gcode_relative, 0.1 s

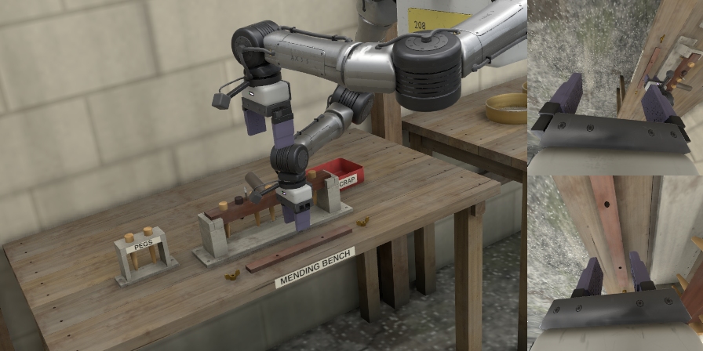R 350 -252 87, 0 0 -100, 0 -100 0, 44. L 527 -1 437, 0 0 -100, 0 -100 0, 94. Base. Camera 1082 1049 862, -41 -82 -39, -86 49 -13

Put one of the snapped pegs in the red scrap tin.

T1 G91 G1 X4.0 Y-5.6 Z19.7 A0.0 B0.0 C0.0 S37.2
